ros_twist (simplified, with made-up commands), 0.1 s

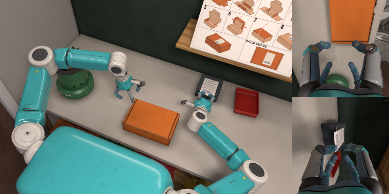R 633 -222 973, 94 0 -34, 24 -72 65, 26, tips 0 -20 123, 20 0 123, 0 20 123, -20 0 123. L 463 112 1036, 13 -13 -98, -71 -71 0, 74, tips 0 45 123, 40 0 123, 0 -42 123, -42 0 123. Base. Camera -163 -227 1945, 56 23 -80, 39 -92 1

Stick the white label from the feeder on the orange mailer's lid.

right_twist: {linear: {x: 0.000, y: 0.000, z: 0.000}, angular: {x: 0.00, y: 0.00, z: 0.00}}
right_gripper: {position: 0.026}
right_thumb: {thumb_x: 0.000, thumb_y: 0.000, thumb_z: 0.000}
right_index: {index_x: 0.000, index_y: 0.000, index_z: 0.000}
right_middle: {middle_x: 0.000, middle_y: 0.000, middle_z: 0.000}
right_ring: {ring_x: 0.000, ring_y: 0.000, ring_z: 0.000}
left_twist: {linear: {x: 0.000, y: 0.000, z: 0.000}, angular: {x: 0.00, y: 0.00, z: 0.00}}
left_gripper: {position: 0.065}
left_thumb: {thumb_x: 0.000, thumb_y: -0.014, thumb_z: 0.000}
left_index: {index_x: -0.014, index_y: 0.000, index_z: 0.000}
left_middle: {middle_x: 0.000, middle_y: 0.013, middle_z: 0.000}
left_ring: {ring_x: 0.013, ring_y: 0.000, ring_z: 0.000}
cmd_vel: {linear: {x: 0.000, y: 0.000}, angular: {z: 0.00}}
